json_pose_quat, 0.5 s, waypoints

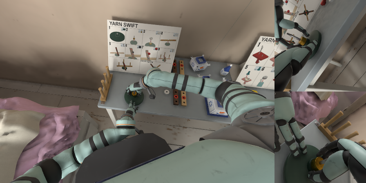R 429 -137 40, 1 -2 -100, 48 88 -1, 36, tips 13 15 105, 18 64 105, 3 64 105. L 323 -71 1, 10 11 -99, -86 51 -3, 24, tips 46 -87 63, 22 -120 82, 3 -129 86. Base. Camera 110 -17 671, 46 -19 -87, -33 -94 4
{"right": {"position": [0.429, -0.137, 0.040], "rotation": [0.005, 0.250, 0.968, -0.009], "gripper": 0.036, "thumb": [0.013, 0.015, 0.105], "index": [0.018, 0.064, 0.105], "middle": [0.003, 0.064, 0.105]}, "left": {"position": [0.323, -0.071, 0.001], "rotation": [0.069, -0.497, 0.865, 0.023], "gripper": 0.024, "thumb": [0.046, -0.087, 0.063], "index": [0.022, -0.120, 0.082], "middle": [0.003, -0.129, 0.086]}, "base": [0.000, 0.000, 0.000]}

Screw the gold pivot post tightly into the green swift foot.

{"right": {"position": [0.432, -0.139, 0.042], "rotation": [-0.001, -0.287, 0.958, -0.003], "thumb": [0.013, 0.014, 0.105], "index": [0.018, 0.064, 0.106]}, "left": {"position": [0.323, -0.069, -0.003], "rotation": [0.062, -0.495, 0.866, 0.036], "gripper": 0.020, "index": [0.023, -0.121, 0.079], "middle": [0.006, -0.121, 0.093]}}
